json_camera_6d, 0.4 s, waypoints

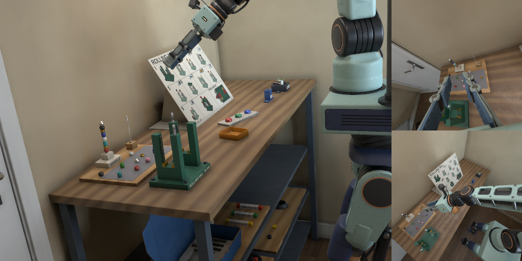R -70 -207 1355, -69 71 15, 21 0 98, 30. Base. Camera 516, -12 -94 -31
{"arm": {"position": [-0.070, -0.207, 1.355], "rotation": [-0.693, -0.704, 0.155, 0.215, 0.005, 0.977], "gripper": 0.030}, "base": [0.000, 0.000, 0.000]}

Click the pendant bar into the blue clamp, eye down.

{"arm": {"position": [-0.086, -0.182, 1.388], "rotation": [-0.774, -0.611, -0.166, 0.056, -0.327, 0.943], "gripper": 0.030}, "base": [0.000, 0.000, 0.000]}
